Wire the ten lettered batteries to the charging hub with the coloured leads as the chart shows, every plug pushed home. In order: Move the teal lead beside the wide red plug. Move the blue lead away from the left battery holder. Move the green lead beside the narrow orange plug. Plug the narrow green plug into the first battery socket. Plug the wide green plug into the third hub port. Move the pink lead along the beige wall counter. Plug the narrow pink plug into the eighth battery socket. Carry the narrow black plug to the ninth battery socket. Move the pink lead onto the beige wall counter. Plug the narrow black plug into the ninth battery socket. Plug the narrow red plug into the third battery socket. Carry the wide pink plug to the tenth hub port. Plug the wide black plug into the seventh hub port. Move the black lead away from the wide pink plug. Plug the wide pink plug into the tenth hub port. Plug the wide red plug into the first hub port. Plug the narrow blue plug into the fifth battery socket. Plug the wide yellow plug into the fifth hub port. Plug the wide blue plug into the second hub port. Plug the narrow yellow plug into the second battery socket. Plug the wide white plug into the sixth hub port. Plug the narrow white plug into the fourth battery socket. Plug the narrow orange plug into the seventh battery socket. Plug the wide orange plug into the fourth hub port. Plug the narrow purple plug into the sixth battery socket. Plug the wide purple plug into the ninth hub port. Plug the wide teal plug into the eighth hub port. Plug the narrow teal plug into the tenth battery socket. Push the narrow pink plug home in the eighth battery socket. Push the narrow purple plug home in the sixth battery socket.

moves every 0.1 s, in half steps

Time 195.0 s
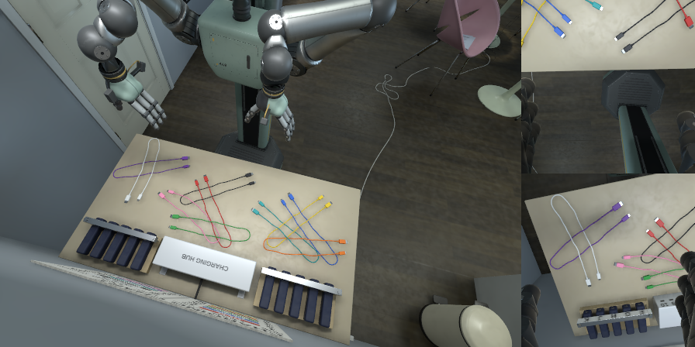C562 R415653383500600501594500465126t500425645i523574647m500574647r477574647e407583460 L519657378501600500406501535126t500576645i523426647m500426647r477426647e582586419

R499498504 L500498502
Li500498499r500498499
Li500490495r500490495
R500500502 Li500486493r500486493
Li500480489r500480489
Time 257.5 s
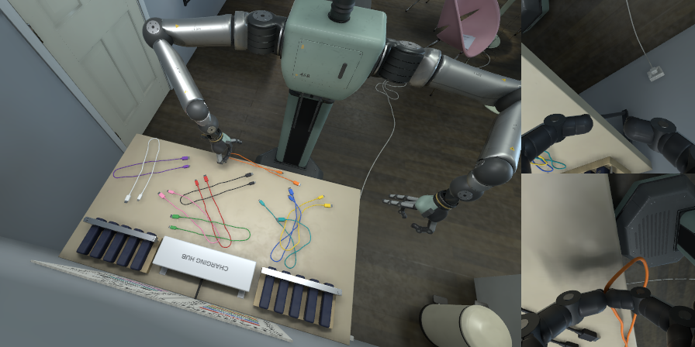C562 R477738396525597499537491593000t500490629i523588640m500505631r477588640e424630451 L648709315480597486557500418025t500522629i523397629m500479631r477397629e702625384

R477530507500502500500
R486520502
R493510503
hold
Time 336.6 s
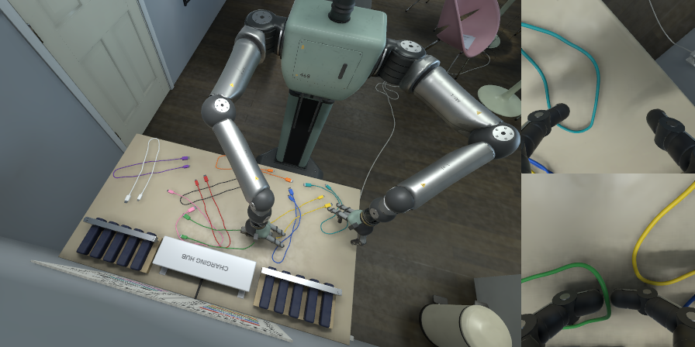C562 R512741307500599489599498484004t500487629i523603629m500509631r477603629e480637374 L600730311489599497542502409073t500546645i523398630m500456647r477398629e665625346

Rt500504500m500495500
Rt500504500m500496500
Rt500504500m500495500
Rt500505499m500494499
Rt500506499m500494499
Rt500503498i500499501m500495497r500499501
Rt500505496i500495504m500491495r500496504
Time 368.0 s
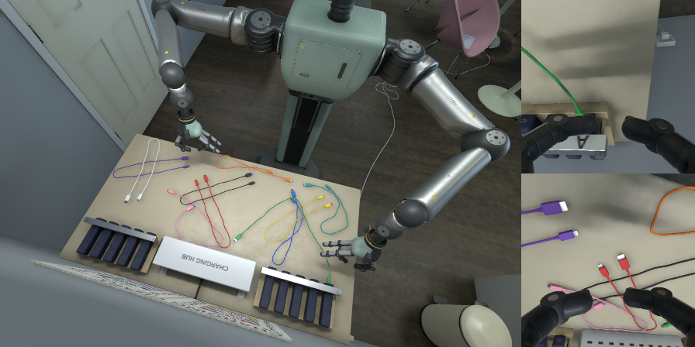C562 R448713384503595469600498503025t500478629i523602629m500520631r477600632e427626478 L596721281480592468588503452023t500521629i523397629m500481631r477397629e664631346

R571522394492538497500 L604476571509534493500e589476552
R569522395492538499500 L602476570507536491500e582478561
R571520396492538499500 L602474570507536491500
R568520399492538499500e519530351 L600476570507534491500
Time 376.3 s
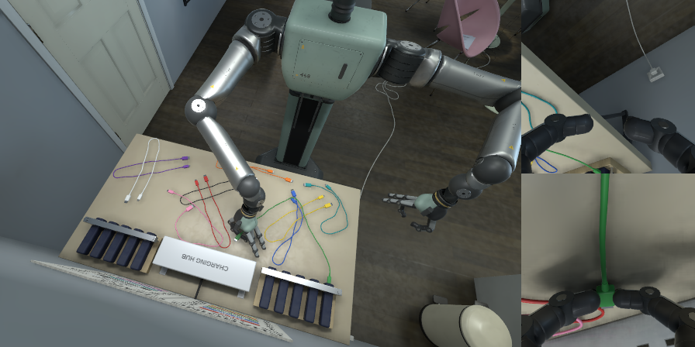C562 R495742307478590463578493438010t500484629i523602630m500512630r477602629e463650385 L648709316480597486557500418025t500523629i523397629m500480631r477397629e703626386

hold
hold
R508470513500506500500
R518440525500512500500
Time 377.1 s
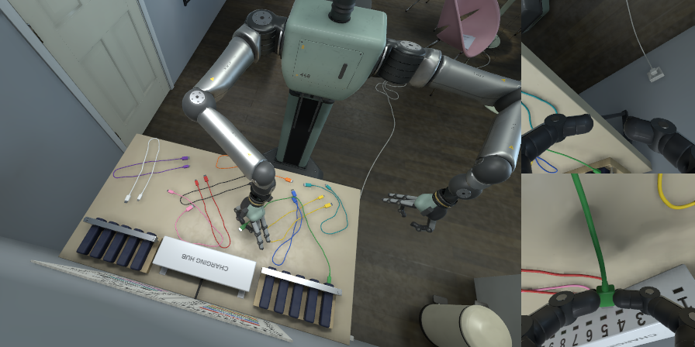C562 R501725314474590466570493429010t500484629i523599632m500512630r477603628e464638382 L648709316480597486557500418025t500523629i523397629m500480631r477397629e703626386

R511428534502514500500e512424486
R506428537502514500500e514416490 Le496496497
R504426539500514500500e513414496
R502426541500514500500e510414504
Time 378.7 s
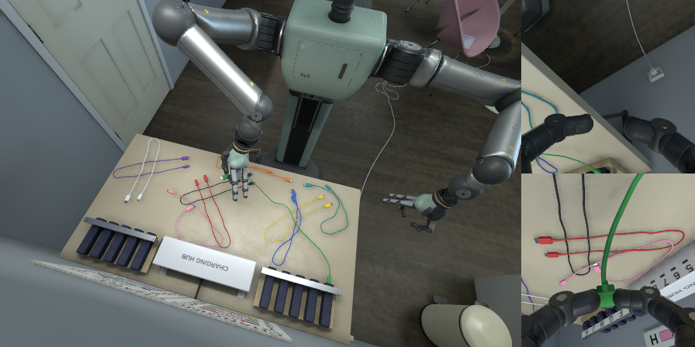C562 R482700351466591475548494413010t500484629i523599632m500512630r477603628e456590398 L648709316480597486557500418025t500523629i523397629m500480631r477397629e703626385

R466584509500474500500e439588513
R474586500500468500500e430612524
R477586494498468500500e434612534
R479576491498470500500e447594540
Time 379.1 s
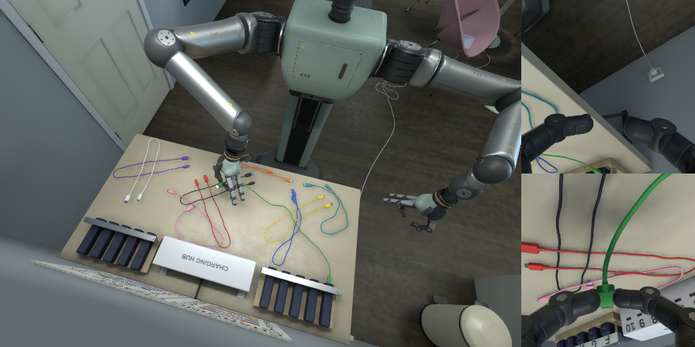C562 R476719351472591468566494425010t500484629i523599632m500512631r477603628e443611403 L648709316480597486557500418025t500523629i523397629m500480631r477397629e703626385

R496548475498478500500e475570516
R516516452498486500500
R534506426500482500500
R543508407502474500500
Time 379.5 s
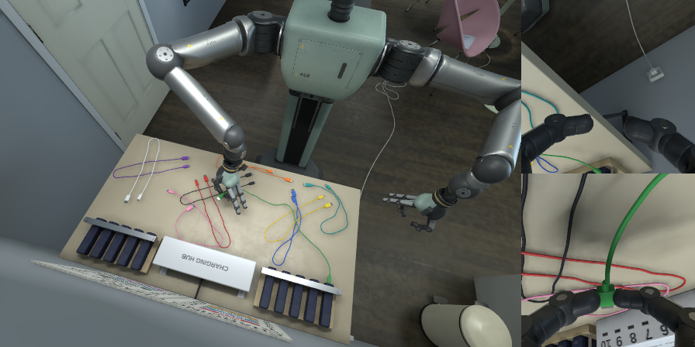C562 R479726341478591464577494436010t500484629i523599632m500512631r477603628e442620401 L648709316480597486557500418025t500523629i523397629m500480631r477397629e703626385

R544508402502466500500
R542508401500462500500e541504458
R541508403500460500500e545508454
R539508405500462500500e549508455
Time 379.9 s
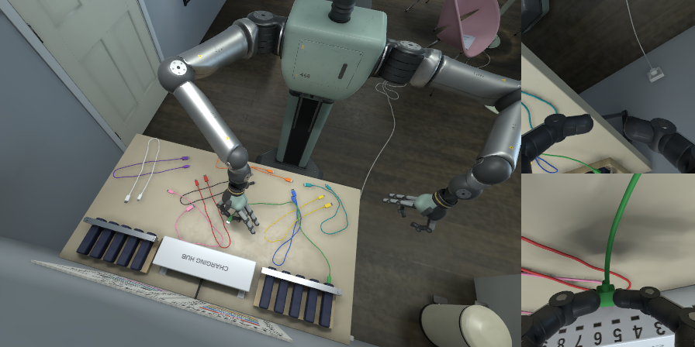C562 R488729318487591461591496459010t500484629i523599632m500512631r477603628e452622391 L648709316480597486557500418025t500523629i523397629m500480631r477397629e703626385

R534514412500470500500
R524518421500478500500
R507518442500488500500
R494512461
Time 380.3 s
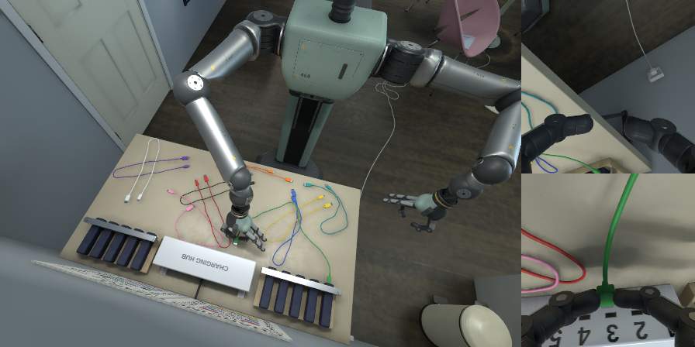C562 R494733301494592461597496476010t500484629i523599632m500512631r477603628e462626383 L648710316480597486557500418025t500523629i523397629m500480631r477397629e703626386

R493508483
hold
R498496502498500500500
hold
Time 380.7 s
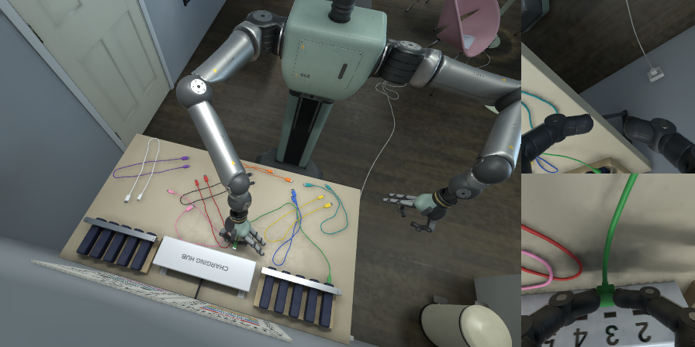C562 R493734298494591460597496476010t500484629i523599632m500512631r477603628e463627382 L648709316480597486557500418025t500523629i523397629m500480631r477397629e703626386

hold
R497500493498498498500
R496498485499498496500
R494498485
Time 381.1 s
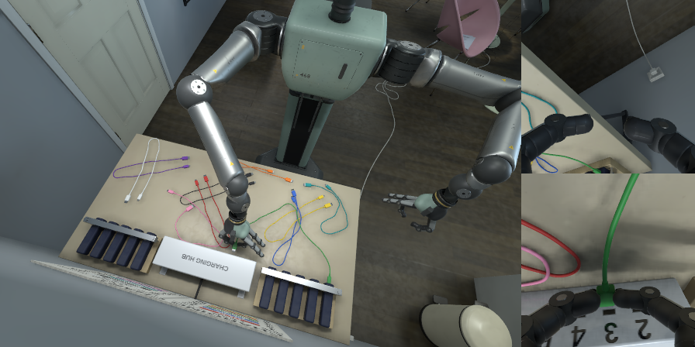C562 R492734296496591459597494477010t500484629i523599632m500512631r477603628e463628382 L648709316480597486557500418025t500523629i523397629m500480631r477397629e703626386

R496498487
R498498490
R498498490
R496498489500496500500
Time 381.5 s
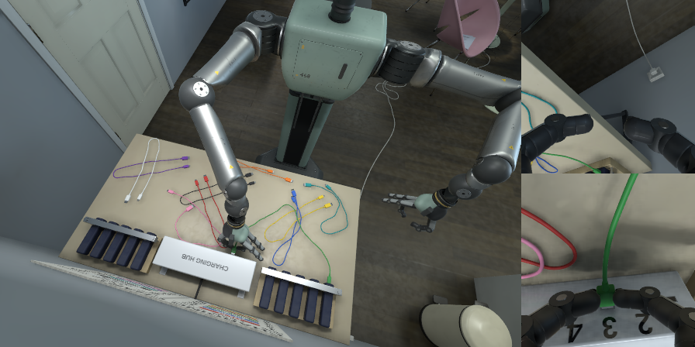C562 R492734293496591460597494477010t500484629i523599632m500512631r477603628e465629381 L648709316480597486557500418025t500523629i523397629m500480631r477397629e703626386

R492496485498494500500
R491496480
R492494476
R491494478
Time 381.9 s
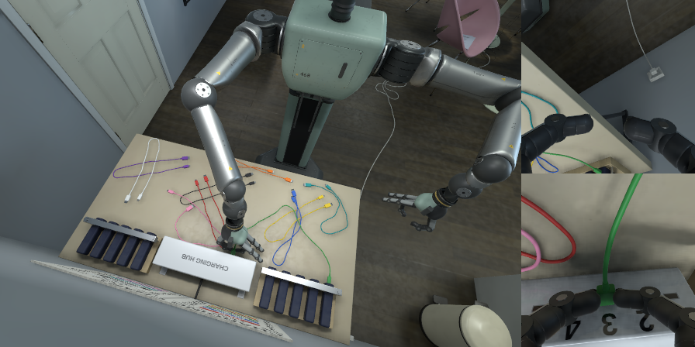C562 R491734291497591460598494480010t500484629i523599632m500512631r477603628e466630380 L648709316480597486557500418025t500523629i523397629m500480631r477397629e703626385

R493494483
hold
R492494485
R494494487
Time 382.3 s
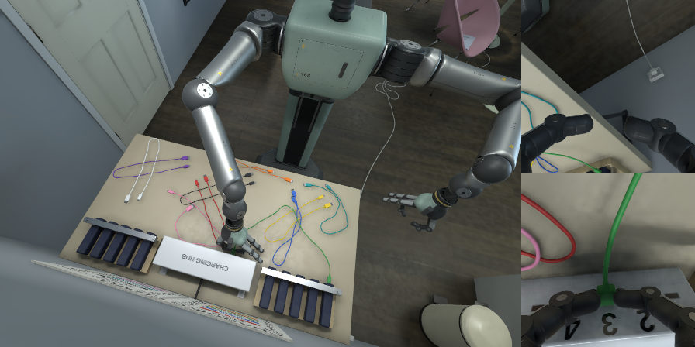C562 R491734291497591460598494480010t500485629i523599632m500512631r477603628e467630380 L648709316480597486557500418025t500523629i523397629m500480631r477397629e703626385

R495494491
hold
hold
hold
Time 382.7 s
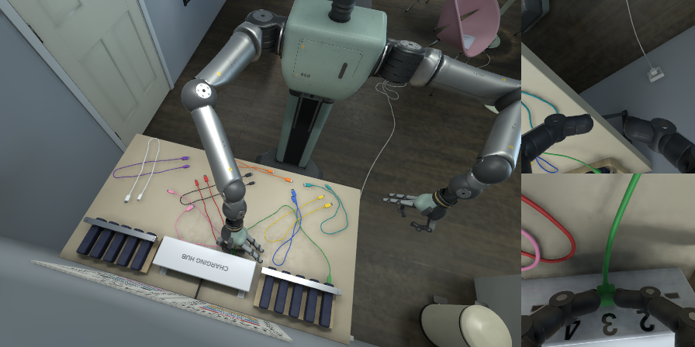C562 R491734291497591459598494479010t500484629i523599632m500512631r477603628e466630380 L648709316480597486557500418025t500523629i523397629m500480631r477397629e703626385

R497494495t500510494i500501499m500485491
R496494497t500500499i500501500m500499500
R498496500500500500500t500499500m500501500
R496492501
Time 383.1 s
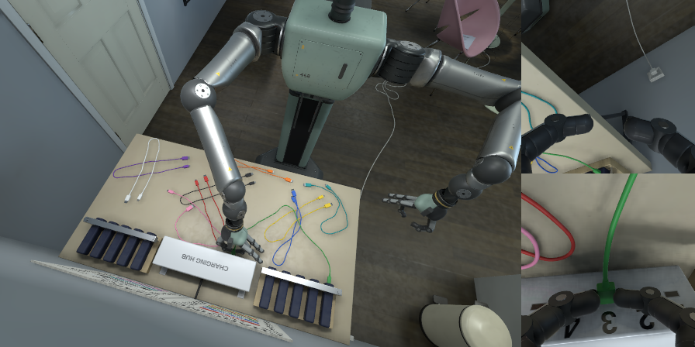C562 R491734291497591459598494479011t500484629i523600632m500512631r477603628e466629380 L648709316480597486557500418025t500523629i523397629m500480631r477397629e703626385

R494476513t500498500i500499501m500501500e493478503
R485460532502502500500t500498500m500503500
R467466568508506499500t500494500i500501499m500506500
R451488598512508498500t500494500i500503498m500507500r500500501
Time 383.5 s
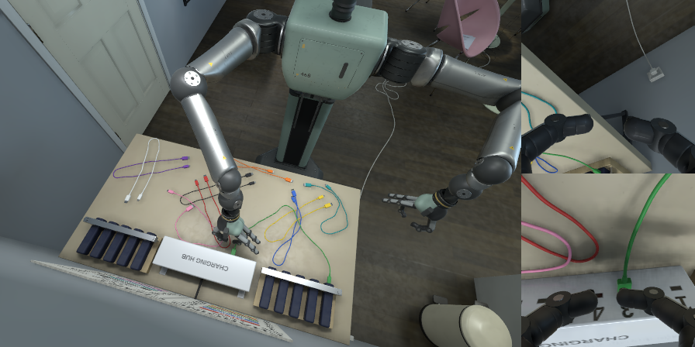C562 R486728301496593463597495476018t500481629i523599633m500516631r477603628e460623384 L648709316480597486557500418025t500523629i523397629m500480631r477397629e703625385

R425498594516510498500t500496500i500503497
R402504582519510497500e451486545
R392504556519510497500e462504537
R384504543521512497500i500502498r500499501e471518528
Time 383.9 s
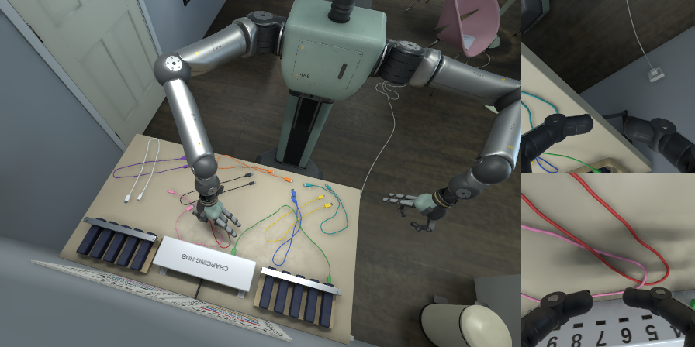C562 R465729317496597476595496468025t500478629i523602630m500520631r477603628e447621395 L648709316480597486557500418025t500523629i523397629m500480631r477397629e703626386

R377504536521514495500i500501499
R380506532519512495500
R387508525512508498500
R402510519508506499500
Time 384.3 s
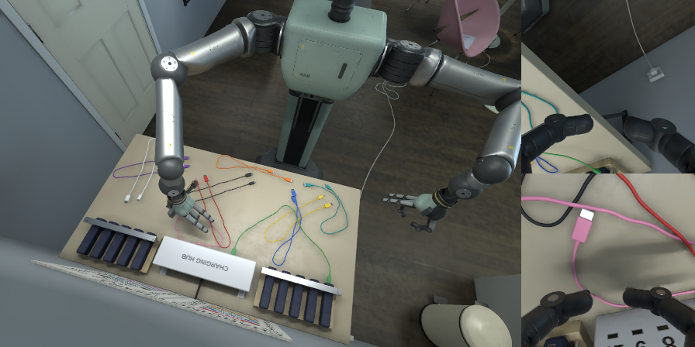C562 R440731323497599488592498461025t500478629i523602629m500520631r477603629e444624399 L648709316480597486557500418025t500523629i523397629m500480631r477397629e703626386

R431522516
R462528508502500500500
R485518504
Re503512494
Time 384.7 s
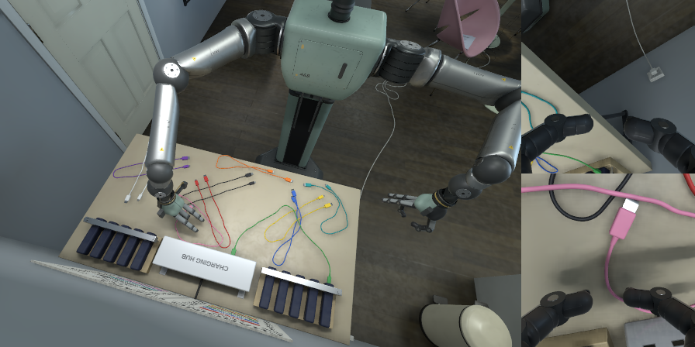C562 R432735325498599490592498460025t500478629i523602629m500520631r477603629e444628399 L648709316480597486557500418025t500523629i523397629m500480631r477397629e703626386

R500498502
hold
R500502502500502500500t500502500m500498499
R500514500500504500500t500505500m500495499
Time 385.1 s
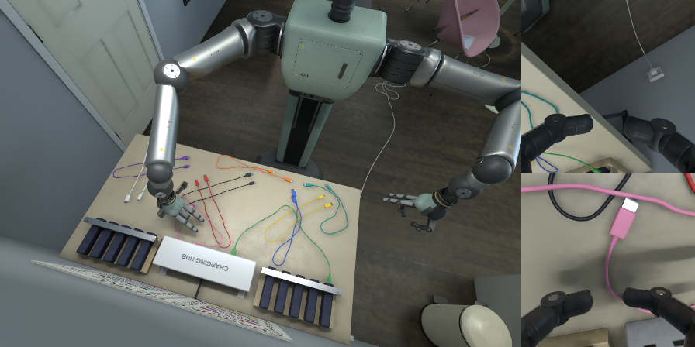C562 R432736325497599490591498460023t500478629i523602629m500519631r477603629e444629399 L648709316480597486557500418025t500523629i523397629m500480631r477397629e703626386

R498528498500506500500t500505498i500498502m500492496r500499501
R496538497500506500500t500501500i500501500m500499500r500499500
R498536498t500502500m500499501
R500528500500502500500t500504498i500498502m500493497r500499501
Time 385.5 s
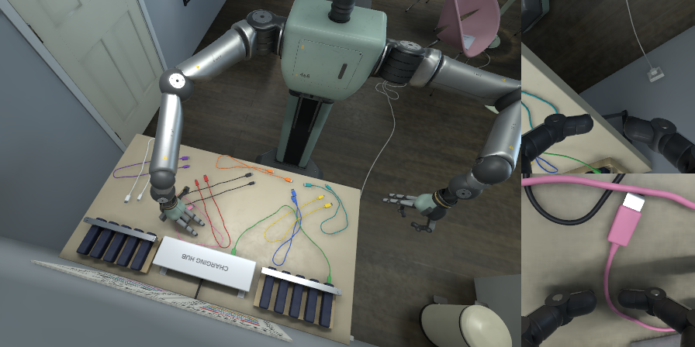C562 R432744324497599490590498457017t500482629i523602629m500516630r477599632e447634396 L648709316480597486557500418025t500523629i523397629m500480631r477397629e703626386

R500514502t500500501i500499500m500500501r500502498
R500504502t500501499m500498499
Rt500499501i500502499m500504502r500504497
R499502504
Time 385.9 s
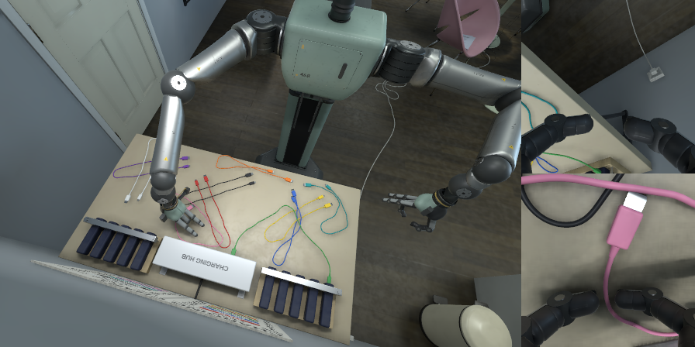C562 R432745323498599490590498456013t500483628i523602630m500514629r477601631e447635395 L648709316480597486557500418025t500523629i523397629m500480631r477397629e703626386

Ri500502498
Rt500501502m500499501
R501504504t500504501m500496501
R502506502
Rt500504501m500496501
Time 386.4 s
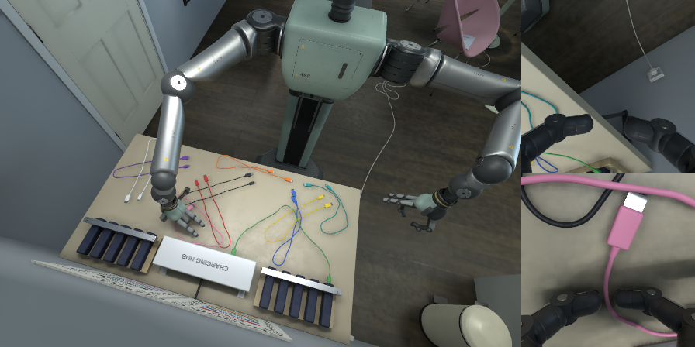C562 R432745323497599490590498456008t500486628i523603629m500512630r477603629e448636395 L648709316480597486557500418025t500523629i523397629m500480631r477397629e703626385

R499506504t500503501m500496501
Rt500503501m500496501
Rm500496501
Rt500503501m500496501
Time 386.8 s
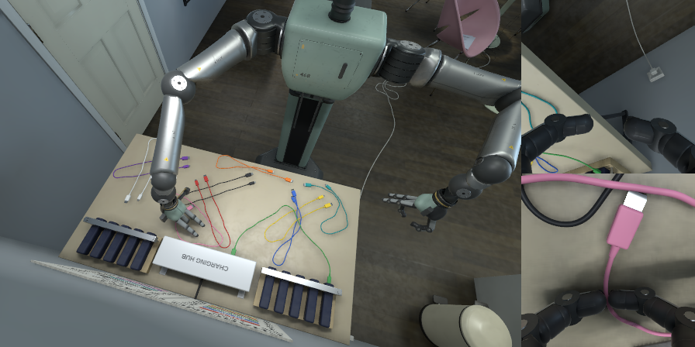C562 R432745323497599490590498456000t500489628i523603629m500507630r477603629e448636395 L648709316480597486557500418025t500523629i523397629m500480631r477397629e703626385

Rt500503501m500496501
Rt500503501m500496501
Rt500499500m500499500
Rt500501499i500498502m500496498r500498502
Rt500504498i500494505m500493496r500494505
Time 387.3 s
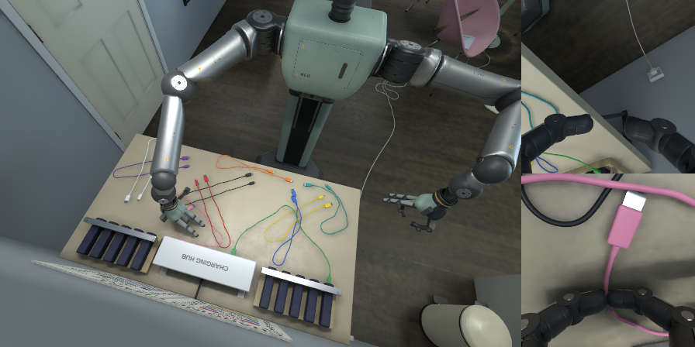C562 R432745323497599490590498456000t500490628i523603629m500506630r477603629e448636395 L648709316480597486557500418025t500523629i523397629m500480631r477397629e703626385

R499500504t500505498m500492496
R499494504i500494505r500494505
R499486504i500494505m500492495r500494505
R501478504i500494505r500494505
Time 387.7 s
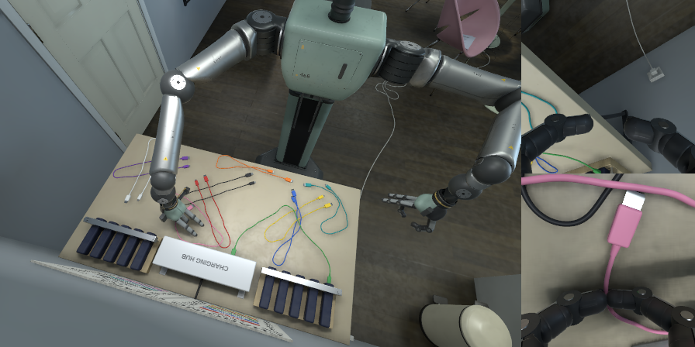C562 R432744324497599490590498456000t500490629i523598633m500506631r477596635e447635396 L648709316480597486557500418025t500523629i523397629m500480631r477397629e703626385

R507468509i500494505r500493505
R510462514i500493505r500494504
R514460514t500503498i500493505m500494496
R516458513500496500500t500502499i500497502m500496498r500498501
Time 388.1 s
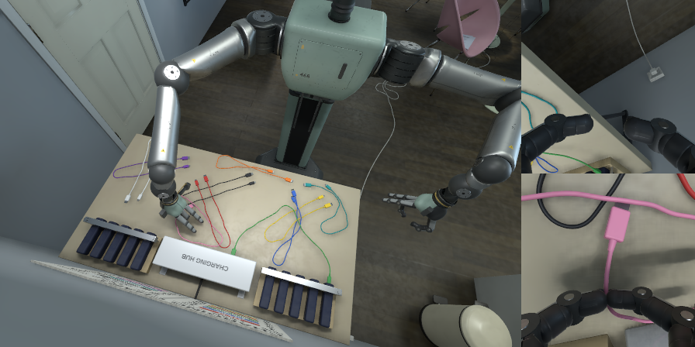C562 R434736325497599490590498456000t500490629i523590639m500506631r477589640e443629400 L648709316480597486557500418025t500523629i523397629m500480631r477397629e703626386

R517458511500492500500
R517458509500488500500i500501499
R517454505500482500500i500502499
R520450503500478500500i500501499
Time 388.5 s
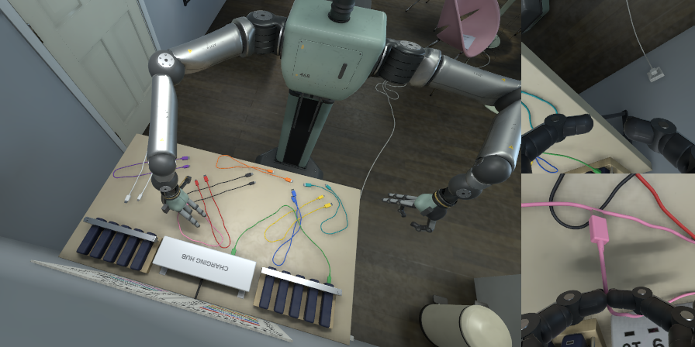C562 R438727327498599489594498465000t500490629i523590639m500506631r477588640e441624403 L648709316480597486557500418025t500523629i523397629m500480631r477397629e703626386

R522450501500474500500
R524446500500470500500i500502499e507462497
R526442500502468500500i500499500
R528438500502464500500
